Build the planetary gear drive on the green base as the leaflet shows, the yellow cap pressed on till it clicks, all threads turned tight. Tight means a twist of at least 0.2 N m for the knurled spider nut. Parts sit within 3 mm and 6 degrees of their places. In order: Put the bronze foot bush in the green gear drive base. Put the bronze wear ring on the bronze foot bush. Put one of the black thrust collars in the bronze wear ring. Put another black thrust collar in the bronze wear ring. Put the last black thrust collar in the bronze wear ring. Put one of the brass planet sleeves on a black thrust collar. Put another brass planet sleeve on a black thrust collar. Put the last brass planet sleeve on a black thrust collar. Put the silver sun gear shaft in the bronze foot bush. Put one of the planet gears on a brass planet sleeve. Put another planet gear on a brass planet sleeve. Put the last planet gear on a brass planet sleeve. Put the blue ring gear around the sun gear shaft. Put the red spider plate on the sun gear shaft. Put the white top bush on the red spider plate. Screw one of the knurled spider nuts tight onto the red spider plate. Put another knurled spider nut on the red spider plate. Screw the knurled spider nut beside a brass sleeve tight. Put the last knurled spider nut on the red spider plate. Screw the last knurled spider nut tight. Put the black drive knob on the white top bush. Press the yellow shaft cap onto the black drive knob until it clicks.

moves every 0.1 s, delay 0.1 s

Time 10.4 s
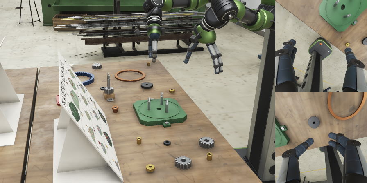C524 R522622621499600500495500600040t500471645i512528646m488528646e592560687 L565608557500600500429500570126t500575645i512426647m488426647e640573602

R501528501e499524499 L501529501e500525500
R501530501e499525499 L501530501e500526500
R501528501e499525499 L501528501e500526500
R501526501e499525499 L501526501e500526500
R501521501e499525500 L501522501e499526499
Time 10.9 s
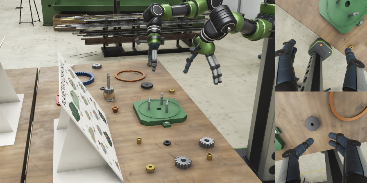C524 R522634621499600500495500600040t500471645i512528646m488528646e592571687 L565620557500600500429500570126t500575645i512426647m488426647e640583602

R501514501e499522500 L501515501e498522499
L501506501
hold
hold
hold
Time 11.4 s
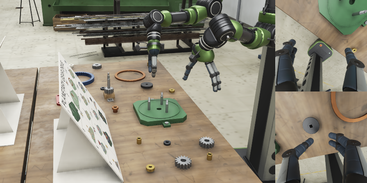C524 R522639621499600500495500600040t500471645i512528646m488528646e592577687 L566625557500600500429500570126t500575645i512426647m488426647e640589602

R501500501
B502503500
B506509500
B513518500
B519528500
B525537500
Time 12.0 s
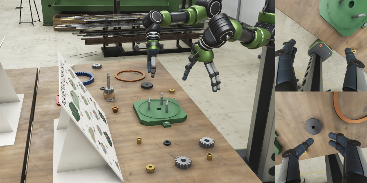C524 R519639617499600500495500600040t500471645i512528646m488528646e588576680 L563625552500600499429500570126t500575645i512426647m488426647e635589595

B530544501
B534549501
B536553500
B537554500
B537555500
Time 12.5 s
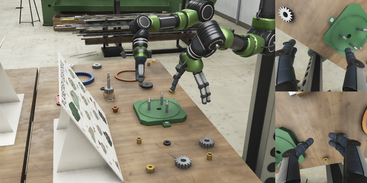C524 R504639588499600500495500600040t500471645i512528646m488528646e573576652 L548625524500600500429500570126t500575645i512426647m488426647e620589567

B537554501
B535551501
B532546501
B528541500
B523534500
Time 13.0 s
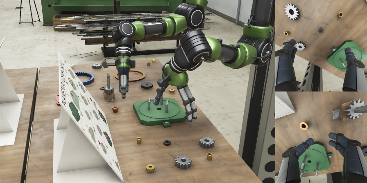C524 R488639559499600501494499600040t500471645i512528646m488528646e558577624 L532626495500600500428500570126t500575645i512426647m488426647e605589539

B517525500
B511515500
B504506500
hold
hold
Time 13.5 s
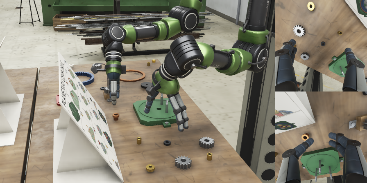C524 R483639549499600501494499600040t500471645i512528646m488528646e554577616 L527626485500600500428500570126t500575645i512426647m488426647e601589531

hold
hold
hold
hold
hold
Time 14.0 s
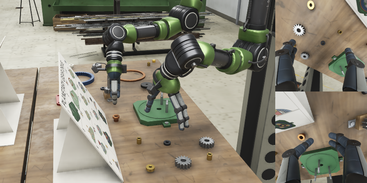C524 R483639549499600500494500600040t500471645i512528646m488528646e553576616 L527625485500600500428500570126t500575645i512426647m488426647e601589531

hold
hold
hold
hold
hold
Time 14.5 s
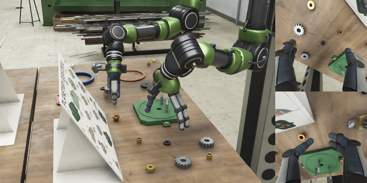C524 R483639549499600500494500600040t500471645i512528646m488528646e553577616 L527625485500600500428500570126t500575645i512426647m488426647e601589531

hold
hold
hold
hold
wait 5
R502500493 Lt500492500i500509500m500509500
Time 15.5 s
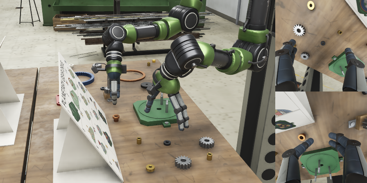C524 R483639549499600500494500600040t500471645i512528646m488528646e553577616 L527625485500600500428500570126t500575645i512426647m488426647e601589531

R503502484 Lt500488500i500512500m500512500
R504504471 L501498501t500489500i500511500m500511500
R504506462 Lt500489500i500511500m500511500
R504506460 Lt500489500i500511500m500511500
R504506466499500500500 Lt500489500i500511500m500511500
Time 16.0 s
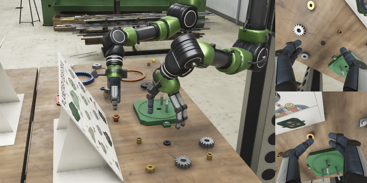C524 R484641537500600501494499600040t500471645i512528646m488528646e550572608 L527625485500600500428500570096t500558646i512444647m488444647e601589531

R503510479 Lt500489500i500511500m500511500
R502515491 L501498502t500489497i500511496m500511496
R501517499 Lt500489493i500511492m500511492
R501515501 Lt500488486i500513485m500513485
R501509501500500500500 Lt500488487i500512488m500512488
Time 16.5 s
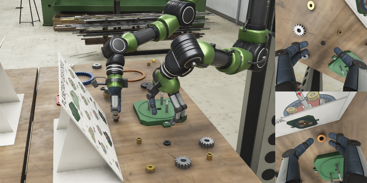C524 R485648532500600500494500600040t500471645i512528646m488528646e547568604 L527625486500600500428500570059t500539639i512464638m488464638e601589531

R501504501 Lt500489491i500511492m500511492
L501499500t500489496i500510497m500510497
Lt500491498i500506499m500506499
Li500505500m500505500
Lt500495500i500505500m500505500
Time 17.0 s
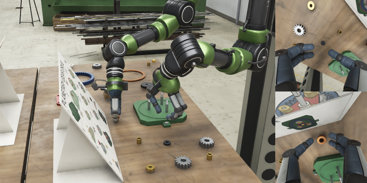C524 R485649532500600500494500600040t500471645i512528646m488528646e547568604 L527625485500600500428500570030t500524629i512477631m488477631e601589531

Lt500498499i500502499m500502499
Lt500493497i500505498m500505498
Rt500504500i500496500m500496500 Lt500498499i500502499m500502499
Lt500496498i500504499m500504499
Rt500504500i500496500m500496500 Lt500501501i500500501m500500501
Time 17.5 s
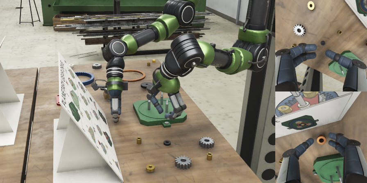C524 R485649532500600500494500600034t500474645i512525646m488525646e547568604 L527625485500600500428500570019t500518627i512482629m488482629e601589531

Rt500504500i500496500m500496500 Lt500502502
Rt500504500i500496500m500496500
Rt500504500i500496500m500496500
Rt500504500i500496500m500496500
Rt500504500i500496500m500496500
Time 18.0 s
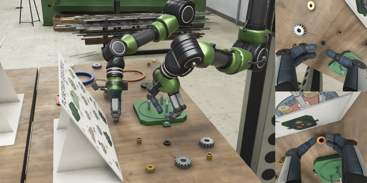C524 R485649532500600500494500600023t500479645i512520646m488520646e547568604 L527625485500600500428500570021t500520629i512482630m488482630e601589531

Rt500504500i500496500m500496500
Rt500499500i500496500m500499500
Rt500501500i500501500
Rt500505498i500497499m500496499
Rt500511497i500494498m500493498
Rt500511496i500492497m500491497
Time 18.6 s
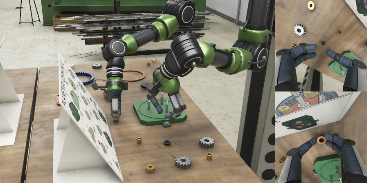C524 R485649532500600500494500600019t500482645i512517646m488518647e547568604 L527625485500600500428500570021t500520629i512482630m488482630e601589531

R502494501t500511496i500491497m500491497
R502484501m500490497
R510473504500498500500
R522465509500495500500
R537463515500491500500
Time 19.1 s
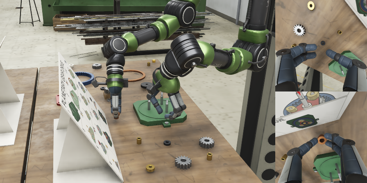C524 R486643532500600500493500600017t500483645i512517646m488518647e551572607 L527625485500600500428500570021t500520629i512482630m488482630e601589531

R547464519500489500500t500511496i500490497m500489496
R554469521500487500500
R557475523500486499500
R559482523500486499500i500491497
R559489523500486499500
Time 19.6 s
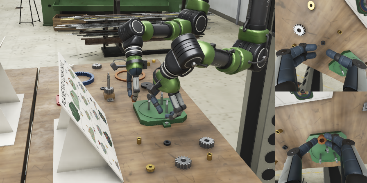C524 R507630541499600499476500597017t500483645i512516646m488517646e567583619 L527625485500600500428500570021t500520629i512482630m488482630e601589531

R553494520500487499500
R542497517501490499500
R528499511501493499500
R515500506 L501499501
hold
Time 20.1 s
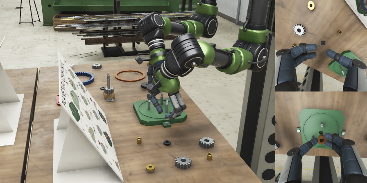C524 R525627548500600500462500592017t500483645i512516646m488517646e577586627 L527625485500600500428500570021t500520629i512482630m488482630e601589531

hold
hold
hold
R502508500
R503517500
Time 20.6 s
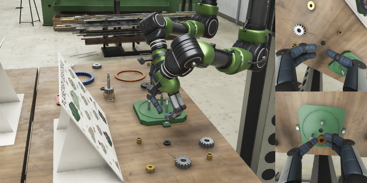C524 R525628548500600500461500592017t500483645i512516646m488517646e577586627 L527625485500600500428500570021t500520629i512482630m488482630e601589531

R503527500
R502531500
R501531501
R501527501
R501520501
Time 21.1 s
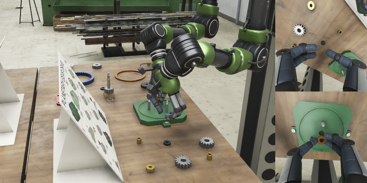C524 R526639548500600500461500592017t500483645i512516646m488517646e578587627 L527625485500600500428500570021t500520629i512482630m488482630e601589531

R501515501
R501512501
R501511501
hold
R501503501
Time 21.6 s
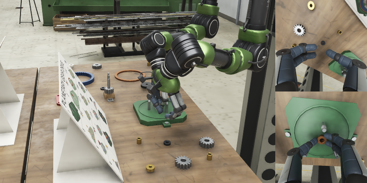C524 R526646548500600500461500592017t500483645i512516646m488517646e578587627 L527625485500600500428500570021t500520629i512482630m488482630e601589531

Rt500509497i500492497m500491497
Rt500507498i500493497m500492497
hold
Ri500494498
hold
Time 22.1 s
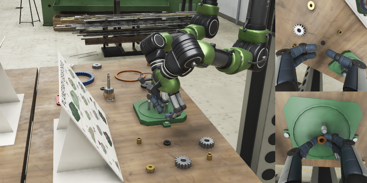C524 R526647548500600500461500592017t500482645i512516646m488517646e578587628 L527625485500600500428500570021t500520629i512482630m488482630e601589531

Rt500506498i500495498m500494498
Rt500502499i500498499m500498499
Rt500499500i500501500m500501500
Rt500498500i500502500m500502500
Rt500497500i500503500m500503500
Rt500496500i500503500m500504500
